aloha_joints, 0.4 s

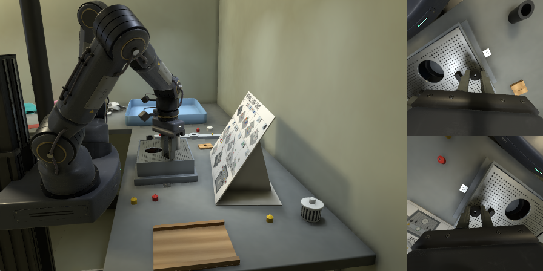R joints 5 34 45 117 -46 61 -149, 352 -59 92, 0 0 -100, -59 80 0, 24. L joints -70 35 -65 121 16 47 144, 354 132 91, 0 0 -100, 55 84 0, 23. Torso joints 495. Base. Camera 310 -995 451, 16 94 -30, 99 -17 1
[-1.230, 0.619, -1.133, 2.115, 0.285, 0.817, 2.521, 0.21, 0.086, 0.589, 0.777, 2.037, -0.794, 1.072, -2.595, 0.21, 0.495, 0.000, 0.000, 0.000]

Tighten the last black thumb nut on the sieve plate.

[-1.127, 0.523, -0.972, 2.116, 0.113, 0.790, 2.065, 0.17, -0.012, 0.548, 0.642, 2.032, -0.727, 1.025, -2.044, 0.17, 0.495, 0.000, 0.000, 0.000]
